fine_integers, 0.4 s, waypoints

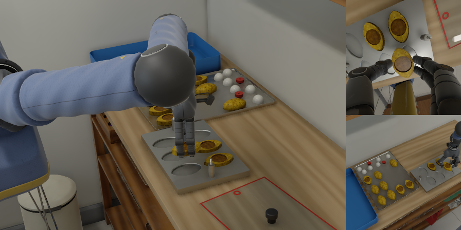R 521 -361 93, 1 1 -100, -52 -85 -2, 51, tips 0 -39 176, 15 32 178, -15 37 178. Base. Camera -161 -1623 958, 40 79 -47, 87 -48 -6
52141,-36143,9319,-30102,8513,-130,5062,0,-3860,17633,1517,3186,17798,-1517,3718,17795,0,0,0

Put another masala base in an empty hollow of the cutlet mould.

51034,-37533,6778,-30180,8539,-78,3565,0,-3399,17570,1517,2835,17722,-1517,3269,17717,-1,0,-6
